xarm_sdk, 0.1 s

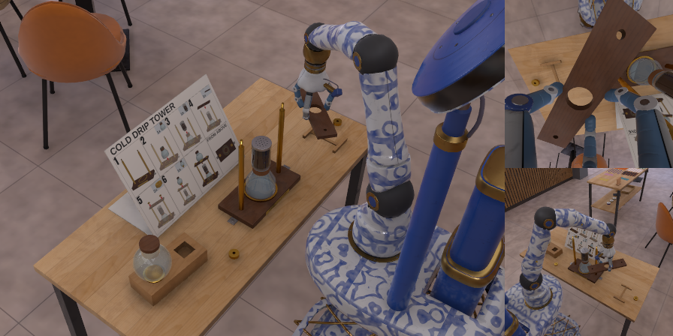R 417 -254 229, 1 0 -100, 69 72 1, 60, tips 0 -50 147, 27 18 145, -26 18 145. Base. Camera -211 1041 1435, 38 -59 -71, -84 -55 1
arm.set_servo_cartesian([417.1, -253.5, 228.9, 179.6, 0.6, 136.4])
arm.set_gripper_position(361)
arm.move_thumb(0.0, -50.2, 146.7)
arm.move_index(27.3, 18.1, 144.9)
arm.move_middle(-26.0, 17.9, 145.2)
base.move(0.0, 0.0, 0.0)

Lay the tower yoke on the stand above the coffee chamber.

arm.set_servo_cartesian([417.8, -221.8, 274.7, 179.5, 0.1, 127.9])
arm.set_gripper_position(270)
arm.move_thumb(0.0, -30.6, 143.7)
arm.move_index(28.3, 6.6, 143.1)
arm.move_middle(-26.4, 4.6, 142.9)
base.move(0.0, -0.1, 0.0)
